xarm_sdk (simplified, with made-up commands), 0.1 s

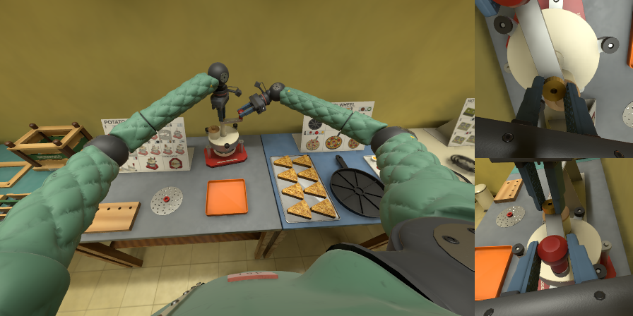R 844 -216 282, -2 91 -42, 100 2 0, 31. L 842 -117 272, 0 0 -100, -86 51 0, 25. Base. Head -14 47. Camera 144 -24 738, 65 -16 -74, -24 -97 0
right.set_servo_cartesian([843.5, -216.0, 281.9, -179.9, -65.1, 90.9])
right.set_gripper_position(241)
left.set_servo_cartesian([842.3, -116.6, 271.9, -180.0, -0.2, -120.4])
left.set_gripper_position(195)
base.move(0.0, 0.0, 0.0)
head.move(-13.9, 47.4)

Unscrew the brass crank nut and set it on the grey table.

right.set_servo_cartesian([843.5, -215.7, 281.9, -179.9, -65.2, 90.9])
right.set_gripper_position(228)
left.set_servo_cartesian([842.0, -116.6, 272.0, -180.0, 0.0, -98.1])
left.set_gripper_position(2)
base.move(0.1, 0.0, 0.0)
